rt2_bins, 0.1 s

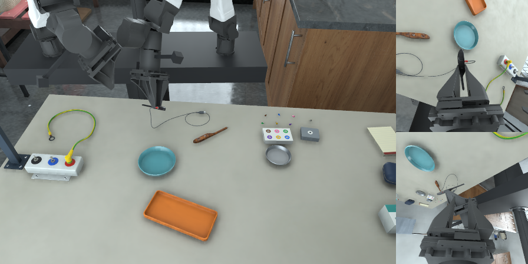R 377 -34 176, -22 50 -84, -88 -48 -5, 30. L 378 85 103, 58 -9 -81, 49 -75 44, 13. Camera 1018 180 649, -70 2 -72, 2 100 0

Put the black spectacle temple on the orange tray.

0 121 115 130 128 128 128 152 143 126 131 124 133 133 245
